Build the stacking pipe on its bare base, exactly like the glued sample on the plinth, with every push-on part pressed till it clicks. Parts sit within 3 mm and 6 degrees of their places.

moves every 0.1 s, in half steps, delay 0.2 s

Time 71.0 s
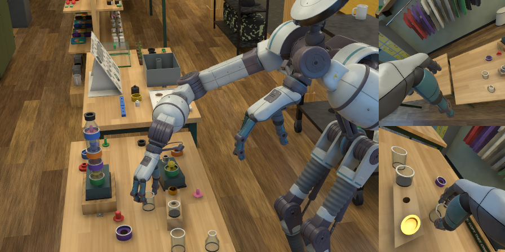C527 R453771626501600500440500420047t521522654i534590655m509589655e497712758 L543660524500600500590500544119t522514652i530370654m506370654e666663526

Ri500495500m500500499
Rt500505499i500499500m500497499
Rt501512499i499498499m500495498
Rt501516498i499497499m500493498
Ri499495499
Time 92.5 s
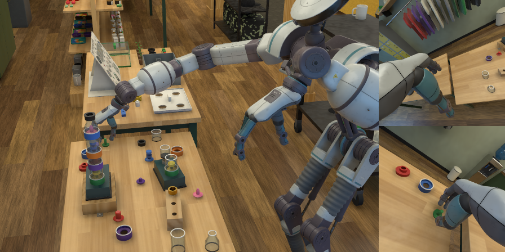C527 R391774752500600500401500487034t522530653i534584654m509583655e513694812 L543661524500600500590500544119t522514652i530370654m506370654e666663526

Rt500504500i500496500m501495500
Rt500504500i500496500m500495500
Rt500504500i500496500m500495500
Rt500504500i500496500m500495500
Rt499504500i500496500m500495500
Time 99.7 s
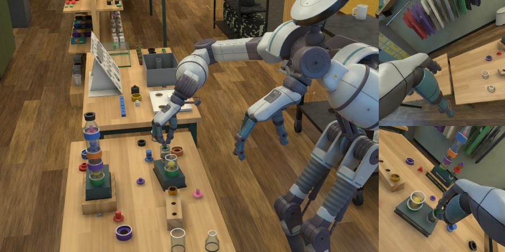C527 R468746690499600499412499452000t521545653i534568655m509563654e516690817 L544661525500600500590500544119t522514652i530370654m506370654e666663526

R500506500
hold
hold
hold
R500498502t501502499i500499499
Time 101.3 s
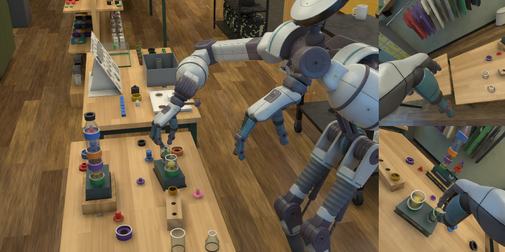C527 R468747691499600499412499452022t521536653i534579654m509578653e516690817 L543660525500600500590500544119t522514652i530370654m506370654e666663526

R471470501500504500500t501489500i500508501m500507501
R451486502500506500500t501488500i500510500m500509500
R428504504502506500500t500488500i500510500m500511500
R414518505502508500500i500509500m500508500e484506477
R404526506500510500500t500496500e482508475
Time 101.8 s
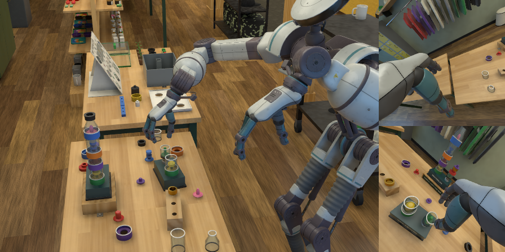C527 R462740691499600499411499454056t521519653i534595655m509595654e514689816 L544660525500600500590500544119t522514652i530370654m506370654e666663526

R399528507500510500500t501500500
R399532507500510500500t500501500
R397530506500510502500
R397532506500510502500
R395532506500510502500e475514455
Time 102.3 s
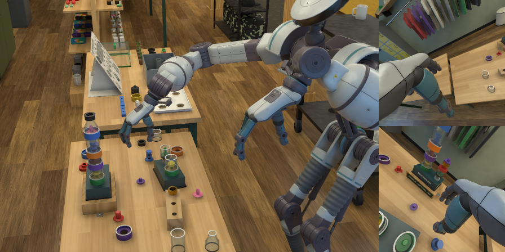C527 R437747693500600499408500461072t522512653i534604655m509603654e509692808 L544660525500600500590500544119t522514652i530370654m506370654e666663526

R395532506500510502500e474512451
R397532508502510502500e475514447
R397532506502510502500e474516441
R397532506502510502500e473514436
R397532506500510502500e474512430
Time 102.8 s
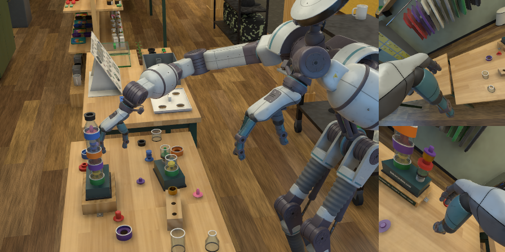C527 R409755695501600500405501470071t521512653i534604655m509603654e503696795 L543660525500600500590500544119t522514652i530370654m506370654e666663526

R402532505499510504500e476512429
R414532505501510504500
R428536504502508502500
R447534503
R465534502501504504500
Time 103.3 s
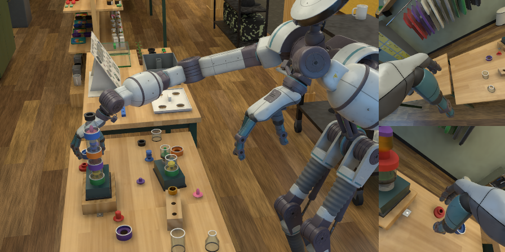C527 R383764696501600500402501478071t521512653i534604655m509603654e496699776 L543661525500600500590500544119t522514652i530370654m506370654e666663526

R481526503
R492518501
R498510500
hold
R500500500500500500500
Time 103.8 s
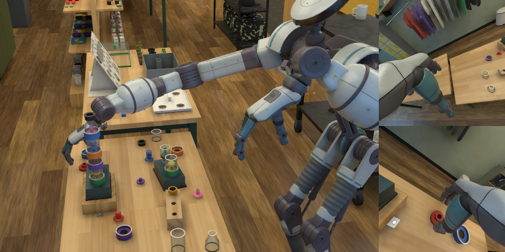C527 R374771697500600500402500481071t521512653i534604655m509603654e494702766 L543660525500600500590500544119t522514652i530370654m506370654e666663526

hold
R500500500
hold
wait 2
R503504505t500504500i500497500m500497500
R507510509t500506500i500495500m500495500
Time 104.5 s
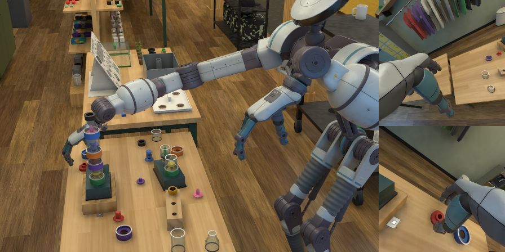C527 R374772697500600500402500481071t521512653i534604655m509603654e494702766 L543660525500600500590500544119t522514652i530370654m506370654e666663526

R508518512
R507524509t500504500i500495500m500495500
R503526505t500504500i500495500m500495500
R502526500i500495500m500495500
R500522498t500504500i500495500m500495500
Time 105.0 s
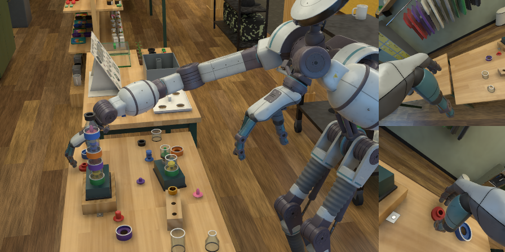C527 R376776699500600500402500481059t521518653i534598655m509597654e495704768 L544660525500600500590500544119t522514652i530370654m506370654e666663526

R500516500t500504500i500495500m500495500
Rt500504500i500495500m500495500
R500502500t500504500i500495500m500495500
Rt500499500i500495500m499500500
Ri500494500m500501500
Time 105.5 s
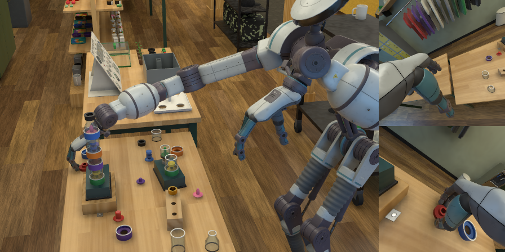C527 R376780699500600500402500481047t522523653i534590655m509590655e495706766 L543660525500600500590500544119t522514652i530370654m506370654e666663526

Ri500494500
Rt500503500i500499500m500499500
Rt500508499i499500499m500497499
Rt501512499i499498499m500495499
R500500500t501509499
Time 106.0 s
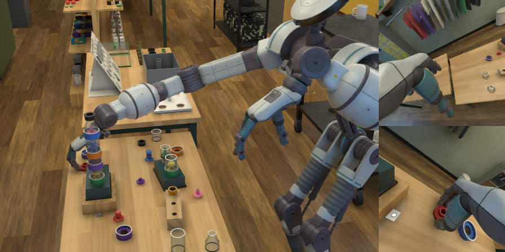C527 R376780699500600500402500481046t521522653i534585655m509590655e495706766 L544660525500600500590500544119t522514652i530370654m506370654e666663526

R500492500t501508499i500495499m500495499
R504482501e498486512
R514468498500498500500
R529456499i499495499
R554450495500494500500
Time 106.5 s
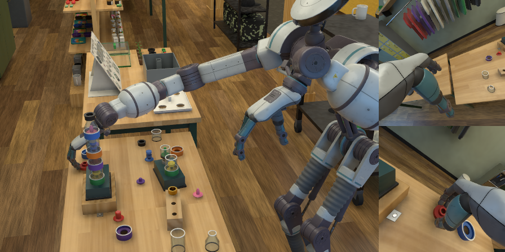C527 R376778699500600500402500481043t522524653i534586655m509589654e495704767 L543660524500600500590500544119t522514652i530370654m506370654e666663526

R574446495500492500500
R589448491498490498500
R597448491498490498500e521478575
R601450489498490498500e522476569
R603452490500490498500e524478563
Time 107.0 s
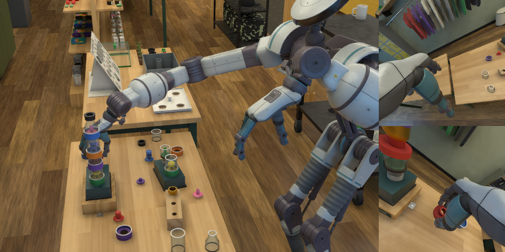C527 R394764697499600500403499475043t522524653i534586654m509588654e499701784 L544660525500600500590500544119t522514652i530370654m506370654e666663526

R602452487500490498500e523478555
R603454490501490496500e522478550
R602450487499490496500e520476546
R601450489499490496500
R601450489500490498500
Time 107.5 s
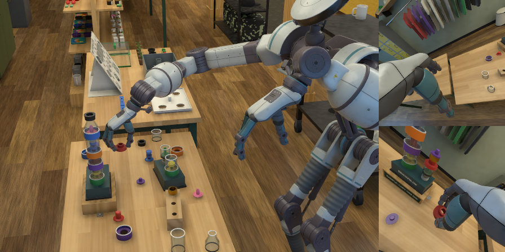C527 R419753694499600500405499467043t522524653i534586654m509588654e505695800 L544660525500600500590500544119t522514652i530370654m506370654e666663526

R601450489500488498500
R602452487500488498500
R599454489501490496500e512476526
R591462490501492496500
R579470491500492498500
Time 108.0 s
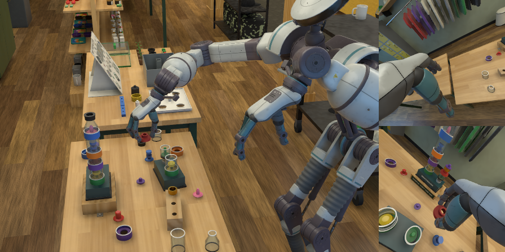C527 R449738691499600500410499457043t522524653i534586654m509588654e511690810 L544660525500600500590500544119t522514652i530370654m506370654e666663526

R565488491498492498500
R548500494
R529510497500498498500
R513514498
R504512499500498498500
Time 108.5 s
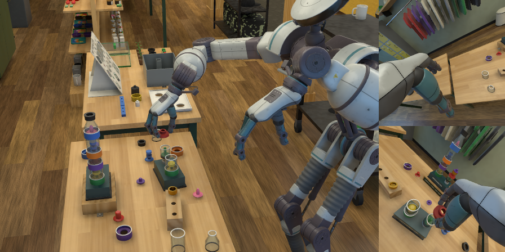C527 R466734689499600500412499452043t522524653i534586654m509588654e513687815 L544660525500600500590500544119t522514652i530370654m506370654e666663526

hold
hold
hold
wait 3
R498510500
R498520500500500498500
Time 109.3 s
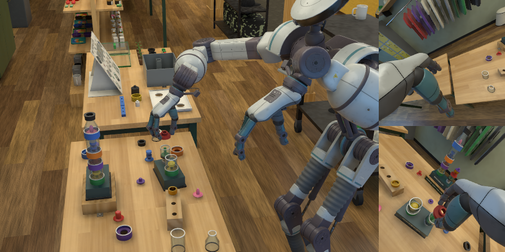C527 R467736689500600500412500452043t522524653i534586654m509588654e514687815 L543660525500600500590500544119t522514652i530370654m506370654e666663526

R500530500
R500534502
R500536502
R500532502e502504500
R500526500
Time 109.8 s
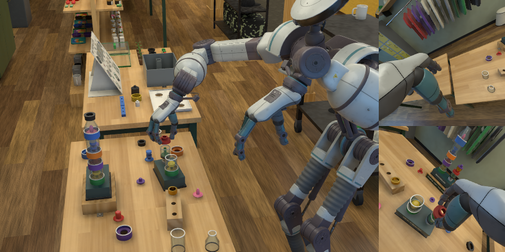C527 R467743689501600500412501452043t522524653i534586654m509588654e514690815 L543661525500600500590500544119t522514652i530370654m506370654e666663526

R500518500
R500514500
R500512500
R502512500
R502510500
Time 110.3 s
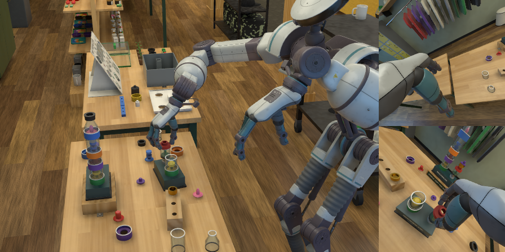C527 R467748689501600500412501452043t522524653i534586654m509588654e514691815 L543660525500600500590500544119t522514652i530370654m506370654e666663526

R500508500
hold
hold
hold
R500504500
R500500500
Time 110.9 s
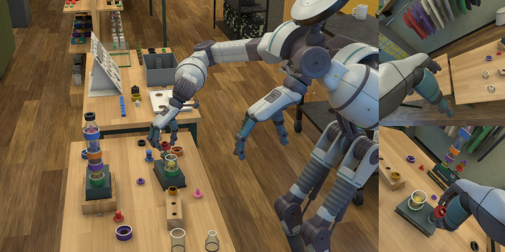C527 R467749689501600500412501452043t522524653i534586654m509588654e515692815 L544660525500600500590500544119t522514652i530370654m506370654e666663526

R500490500500500500500
R500478502
R500466502
R500460500
R498460498
